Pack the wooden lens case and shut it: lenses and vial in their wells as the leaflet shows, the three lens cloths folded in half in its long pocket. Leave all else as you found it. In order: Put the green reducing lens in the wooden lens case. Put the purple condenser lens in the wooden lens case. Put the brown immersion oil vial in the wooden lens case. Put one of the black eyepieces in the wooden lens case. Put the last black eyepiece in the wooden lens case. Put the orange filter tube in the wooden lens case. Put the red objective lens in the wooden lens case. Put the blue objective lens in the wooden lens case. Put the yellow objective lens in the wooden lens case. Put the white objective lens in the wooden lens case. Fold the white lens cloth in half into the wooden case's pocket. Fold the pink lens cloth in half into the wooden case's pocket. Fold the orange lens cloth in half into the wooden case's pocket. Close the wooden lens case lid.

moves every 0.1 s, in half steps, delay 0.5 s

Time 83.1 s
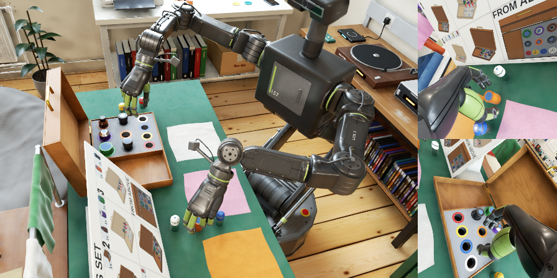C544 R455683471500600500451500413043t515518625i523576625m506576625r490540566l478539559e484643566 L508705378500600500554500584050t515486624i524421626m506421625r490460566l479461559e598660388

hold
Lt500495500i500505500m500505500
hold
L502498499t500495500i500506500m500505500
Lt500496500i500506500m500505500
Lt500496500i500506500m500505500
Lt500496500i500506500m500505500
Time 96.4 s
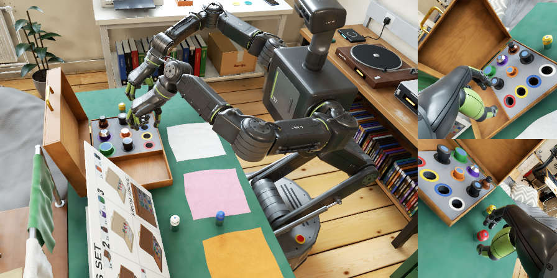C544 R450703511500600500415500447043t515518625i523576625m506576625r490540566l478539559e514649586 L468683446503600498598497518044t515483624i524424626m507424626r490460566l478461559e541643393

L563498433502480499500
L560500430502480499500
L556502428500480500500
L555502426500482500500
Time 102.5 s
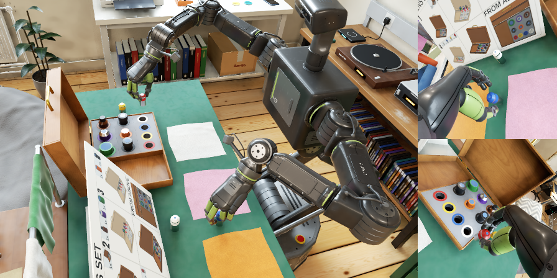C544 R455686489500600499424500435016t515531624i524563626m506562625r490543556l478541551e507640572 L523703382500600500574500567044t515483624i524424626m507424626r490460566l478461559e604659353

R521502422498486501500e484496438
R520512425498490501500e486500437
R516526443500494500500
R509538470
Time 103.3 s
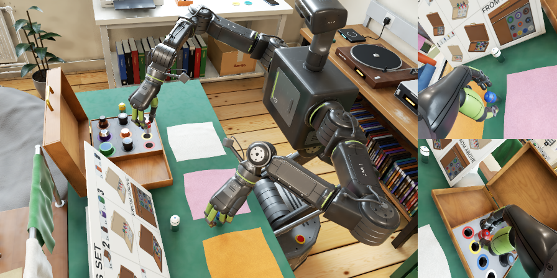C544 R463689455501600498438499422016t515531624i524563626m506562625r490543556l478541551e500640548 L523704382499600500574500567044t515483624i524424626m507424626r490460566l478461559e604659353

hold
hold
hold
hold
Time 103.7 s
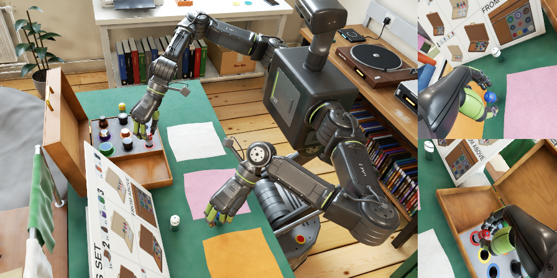C544 R464696453501600498438499421016t515531624i524563626m506562625r490543556l478541551e499643546 L523704382499600500574500567044t515483624i524424626m507424626r490460566l478461559e604659353

hold
L502496504
R500496504
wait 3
R503498501498500501500 Lt500495500i500506500m500506500
R504500500
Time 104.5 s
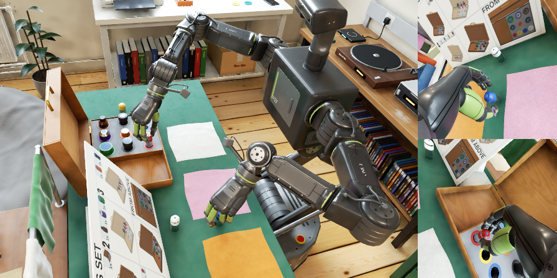C544 R464697453501600498438499421016t515531624i524563626m506562625r490543556l478541551e499643547 L523704382499600500574500567044t515483624i524424626m507424626r490460566l478461559e604659353

R503502501498500501500i498490497 Lt500495500i500506500m500506500
R501504502 Lt500496500i499506500m500506500
R501506502 Lt500496500i500506500m500506500
R502508504 Lt500496500i500506500m500506500
R502510504 Lt500495500i500506500m500506500
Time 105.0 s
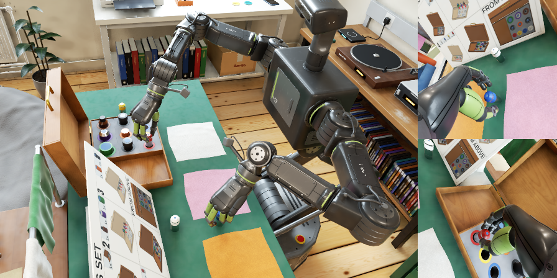C544 R464697453500600498438498421016t515531624i524563626m506562625r490543556l478541551e499643547 L523704382499600500574500567038t515480624i524427626m507427626r490460566l478461559e604659353

R502512504 Lt500495500i500506500m500506500
R501510502 Lt500495500i500506500m500506500
R501508502 Lt500500499m500501499
R501504502 Lt500493498i499503499m499504498
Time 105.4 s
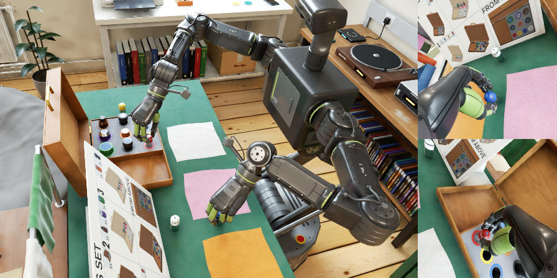C544 R464698453500600497438498421016t515531624i524563626m506562625r490543556l478541551e498644547 L523704382499600500574500567026t515475624i524435626m507435626r490460566l478461559e604659353

R501502502 Lt501487497i499505498m499506497r500500497l501499498
Lt501485496m499507497
Lt501488497m500505498r500500497l501499497
L501498502r500500497
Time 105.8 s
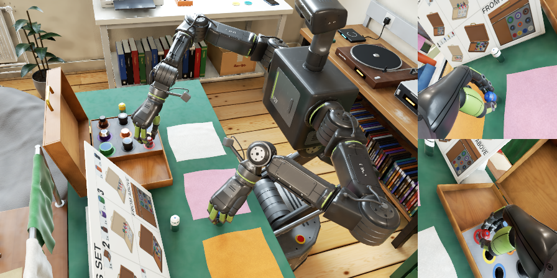C544 R464701453500600497438498421016t515531624i524563626m506562625r490543556l478541551e498645547 L523704382499600500574500567018t515473625i524440626m507439627r490460566l478461559e604659353

Lm500506498l501500498
Rt502511497i499492497m500497499 Li498505498r500500497l500500498
Rt501504499i499497499m500499500
Rt500499500i500501500m500501500 Lr500499497l500500498
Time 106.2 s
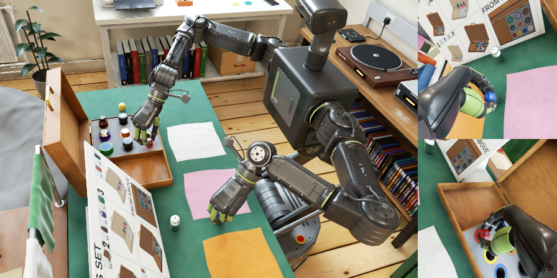C544 R464702453500600497438498421016t515531624i524563626m506562625r490543556l478541551e498646547 L524704382499600500574500567016t515471624i524441626m506439626r490460563l479460558e604659353

Rt500497500i500503500m500503500
Rt500495500i500505500m500505500 Lr500499497l500499498
Rt500488500i500512500m500512500r500498504l500500503
Rt500491500i500509500m500509500l500499503
Ri500505500r500498507l501498506 Lr499499499l500499499
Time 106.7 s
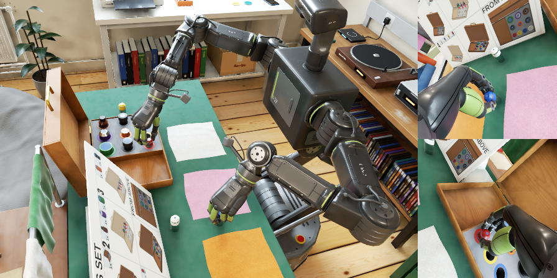C544 R464702453500600497438498421017t515531624i524563626m506562625r490543556l478541551e498646547 L523704382499600500574500567017t515471624i524441626m506439626r490460560l479460554e604659353

Rr500500504l500499503
Rr500500504l500500503
Rl500500502
Rr500500502
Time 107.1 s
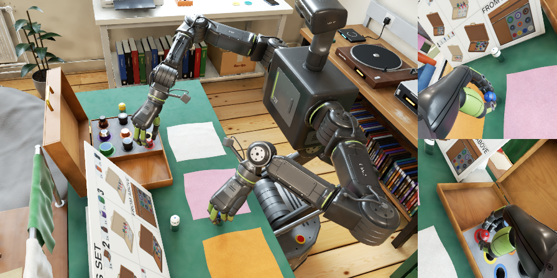C544 R464702453500600497438498421035t515522625i524572626m506571625r490542558l478541552e498646547 L523704382499600500574500567017t515471624i524441626m506439626r490459557l478459552e604659353

Rr500500502
Rl501500501
Rr500499501
R502496504t500498500i500502500m501502501
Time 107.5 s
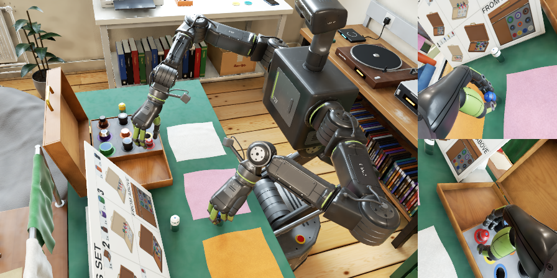C544 R464702453500600497438498421041t515519624i524575626m506574625r490541564l478540558e498646547 L523704382499600500574500567017t515471624i524441626m506439626r490458556l478458551e604659353

R502484504l500499501
R501468502m500502500e504480500
R499448503
R496436509500502500500
R483440528500510500500
R469454547502516499500
R460474563502520499500
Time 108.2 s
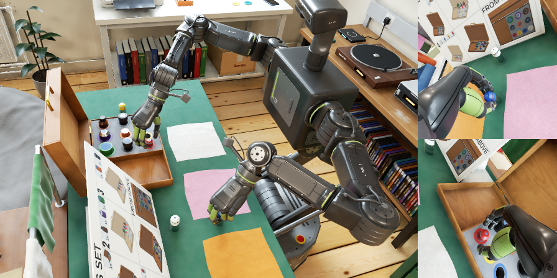C544 R464700453500600497439498421044t515517624i524576626m507576626r490540566l479539559e499644547 L523704382500600500574500567017t515472624i524441626m506439626r490458556l478458551e604659353

R457488567502520499500e510492535
R456498570503520501500
R455498571501520502500
R455498571500520500500
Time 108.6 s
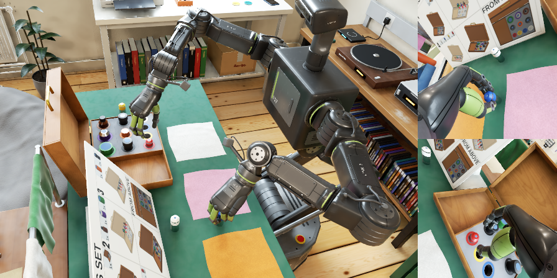C544 R462688457500600497435498424045t515517624i524576626m506576625r490540566l479539560e500639550 L524704382499600500574500567017t515471624i524441626m506439626r490458556l478458551e604659353

R455498571502520499500 Lt500490497r500499500
R456496570503520501500e509498525
R456496570503520501500e510496522
R456496570500518500500e507502521
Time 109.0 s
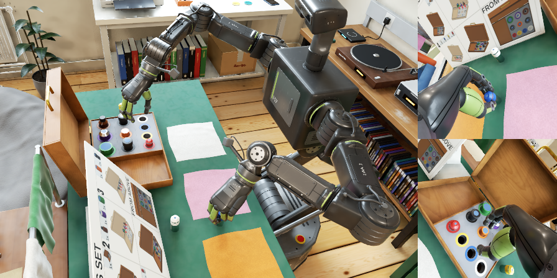C544 R452686471500600499424499435045t515517624i524576626m506576625r490540566l479539560e502639558 L523704382499600500574500567017t515471624i524441626m506439626r490458556l478458551e604659353

R457502567502514499500
R465510556501508502500
R476520539501504502500
R489522522
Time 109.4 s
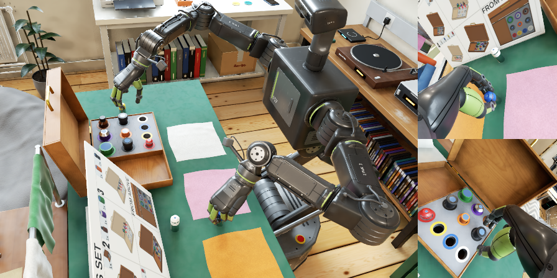C544 R442686485500600499415499447045t515517624i524576626m506576625r490540566l479539560e504639564 L523704382499600500574500567017t515472624i523441626m506439626r490457556l478458551e604659353

R498518505500500500500
R502510499
hold
hold
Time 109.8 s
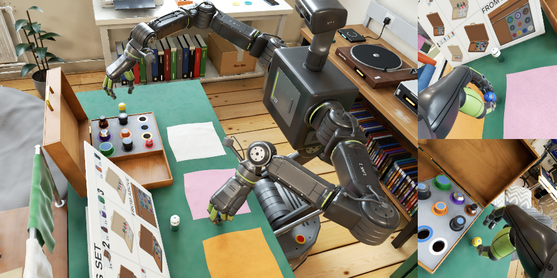C544 R434688498500600500411500454045t515517624i524576626m506576625r490540566l479539560e505642568 L523704382499600500574500567017t514472624i523441626m506439626r490457556l478458551e604659353

R503498501
hold
R501502502
R501510502
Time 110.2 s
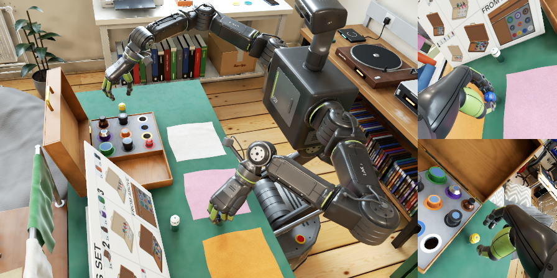C544 R433691500500600500411500455045t515517624i524576626m506576625r490540566l479539560e505643568 L523704382499600500574500567017t514472624i523441626m506439626r490457556l478458551e604659353

R503522501
R502532499
R502536499
R503534501
R503528501e500504500
R503518501
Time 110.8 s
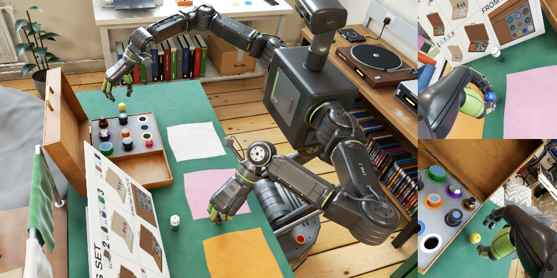C544 R433694500500600500411500455045t515517624i524576626m506576625r490540566l479539560e504645569 L523704382499600500574500567017t514472624i523441626m506439626r490457556l478458551e604659353

R502508499
hold
R501500502
hold
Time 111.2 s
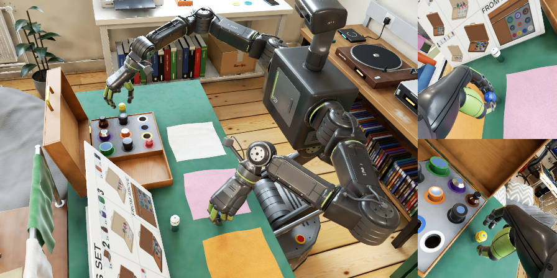C544 R433701499500600500411500455045t515517624i524576626m506576625r490540566l479539560e504647569 L523704382499600500574500567017t514472624i523441626m506439626r490457556l478458551e604659353

hold
Rt500506500i500494500m500495500
hold
Ri500494500m500495500
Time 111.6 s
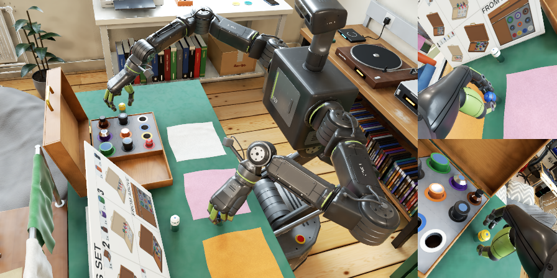C544 R433703499500600500411500455045t515517624i524576626m506576625r490540566l479539560e504647568 L523704382499600500574500567017t514472624i523441626m506439626r490457556l478458551e604659353

Rt500505500i500494500m500495500
Rt500504500i500494500m500495500
Rt500504500i500494500m500495500
Rt500505500i500494500m500495500
Rt500505500i500494500m500495500
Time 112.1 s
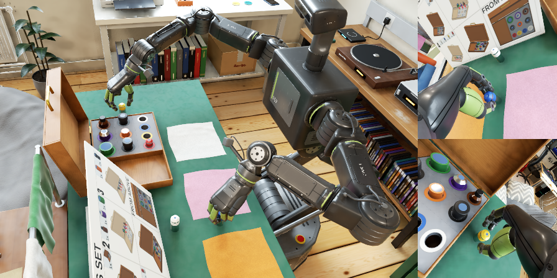C544 R433703499500600500411500455034t515522624i524571626m506571625r490540566l479539560e504647568 L523704382499600500574500567017t514472624i523441626m506439626r490457556l478458551e604659353

Rt500505500i500494500m500495500
Rt500500499i500499499m500495500
Rt500500499m500495500
Rt501507498i499494498m500499499
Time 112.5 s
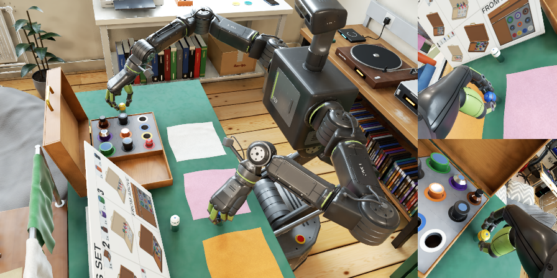C544 R433703499500600500411500455022t515527625i524563626m506565625r490540566l479539560e504647568 L523704382499600500574500567017t514472624i523441626m506439626r490457556l478458551e604659353

Rt501513497i499492498m500499498r500500498l500501498
Rt501515497m500498498r500500497l501500497
Rt501513497l501500497
Rt502512497i498492498m500496498r500500497l501501497
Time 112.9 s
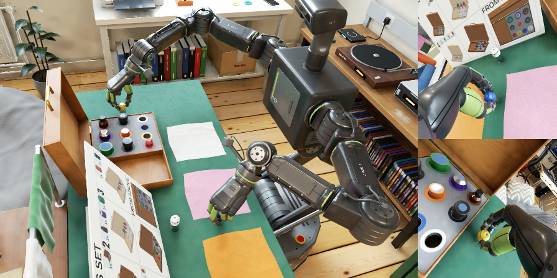C544 R433703499500600500411500455019t515527624i524562625m506560626r490540566l479539560e504647568 L523704382499600500574500567017t514472624i523441626m506439626r490457556l478458551e604659353

Rr500500497l501500497
Rl500500498
Rt503513497r499500497l500500498
R501490502i498491498l500500498
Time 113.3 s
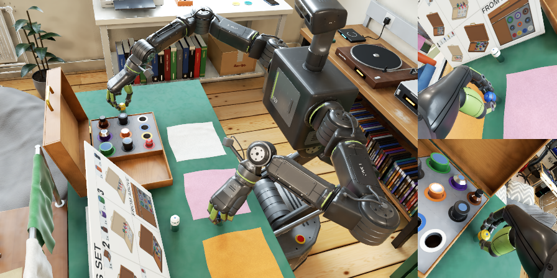C544 R433703499500600500411500455016t514530624i525561626m506561625r491540563l479539557e504647568 L523704382499600500574500567017t514472624i523441626m506439626r490457556l478458551e604659353

R501478502r500501497l500501498
R501458502i498490497m500495499r500501498l500501498
R501438502t502514496
R504426495500502500500t502515496m500495498r500501499l500501499
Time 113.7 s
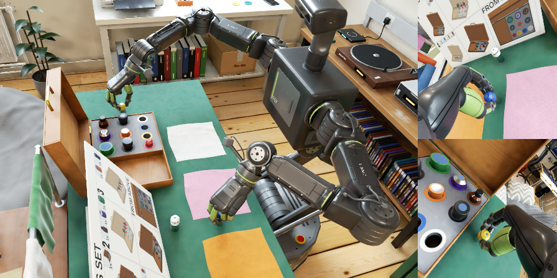C544 R433703499500600500411500455016t514530624i525561626m506561624r491540560l479539554e504647568 L523704382499600500574500567017t514472624i523441626m506439626r490457556l478458551e604659353

R512424484500504500500t502516495i497490496
R525438470500508500500r500501499l500501499
R540464453500508500500r499501499e500470479
R549486441498508501500e498474476
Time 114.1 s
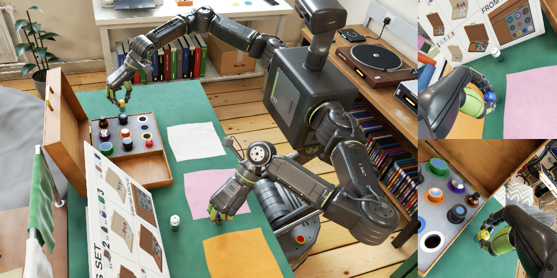C544 R433695500500600500411500455016t515530625i525561626m506560625r490541557l479541552e504645569 L523704382500600500574500567017t514472624i523441626m506439626r490457556l478458551e604659353

R552494437498508501500e498476471
R552498437499508498500e498476467
R553496439499508498500
R552496437500508500500
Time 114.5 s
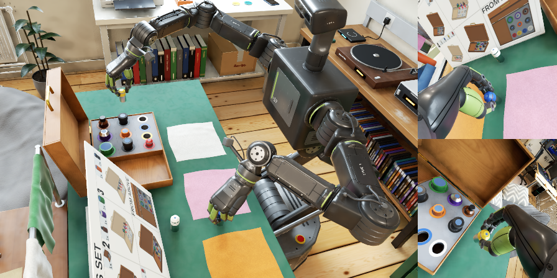C544 R438683493500600500409500459016t515530624i524561626m506561625r490542556l478542551e505639566 L523704382499600500574500567017t514472624i523441626m506439626r490457556l478458551e604659353

R552498437498506501500
R549506441498506501500
R544522448499506498500
R533538464499504498500
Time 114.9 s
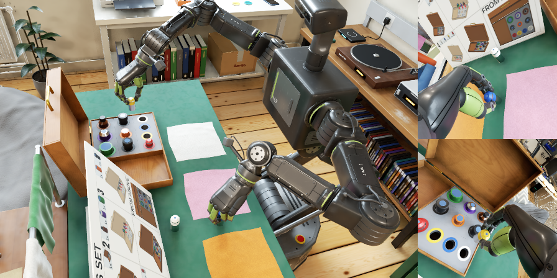C544 R449683480500600499406499465016t515530624i524561626m506561625r490542556l478542551e504633559 L523704382499600500574500567017t514472624i523441626m506439626r490457556l478458551e604659353

R516548484e492512482
R506544499e493512492
R502530504e495510496
R502518504
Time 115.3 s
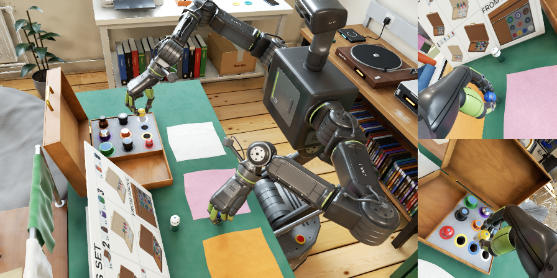C544 R459685466499600498405499470016t515530624i524561626m506561625r490542556l478542551e503632549 L524704382499600500574500567017t514472624i523441626m506439626r490457556l478458551e604659353

hold
hold
hold
R499500503496500502500
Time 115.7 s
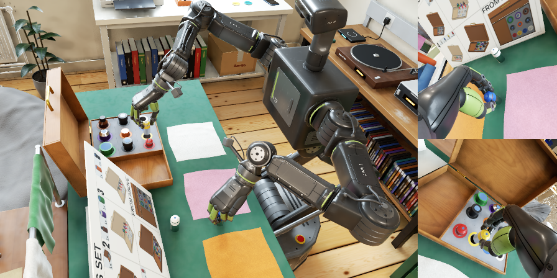C544 R460694464499600498404499470016t515530624i524561626m506561625r490542556l478542551e502634547 L523704382499600500574500567017t514472624i523441626m506439626r490457556l478458551e604659353

R498504501496500505500
R501508502
R501506502
R501508502
R501510502
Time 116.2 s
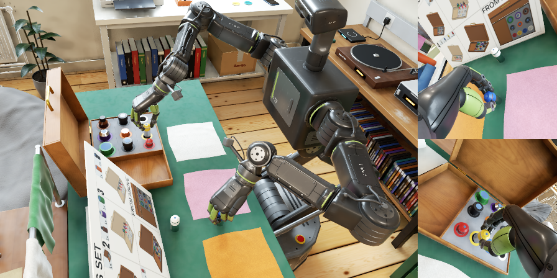C544 R461695464499600497405498470016t515530624i524561626m506561625r490542556l478542551e501635548 L523704382499600500574500567017t514472624i523441626m506439626r490457556l478458551e604659353

R501510502
R502510504
R502510504
R501508502
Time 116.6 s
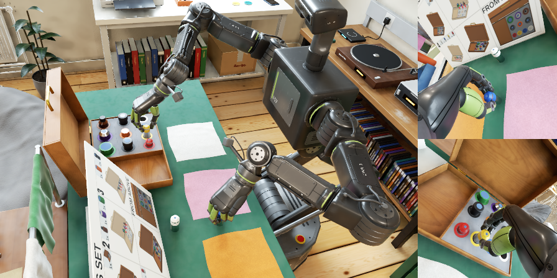C544 R460697464497600496405496470016t515530624i524561626m506561625r490542556l478542551e501636548 L523704382499600500574500567017t514472624i523441626m506439626r490457556l478458551e604659353

R501504502
R501502502
hold
hold
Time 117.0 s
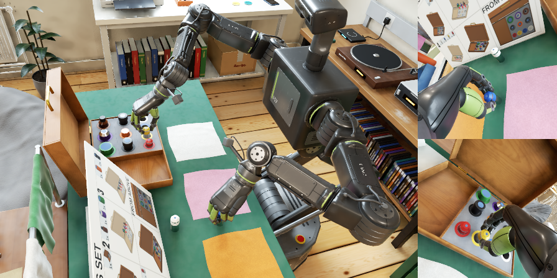C544 R460700464497600496405496470016t515530624i524561626m506561625r490542556l478542551e500637548 L523704382499600500574500567017t514472624i523441626m506439626r490457556l478458551e604659353

hold
Rt501508498i499494498m500497499
Rt500501500i500499500m500499500
Rt500498500i500502500m500502500
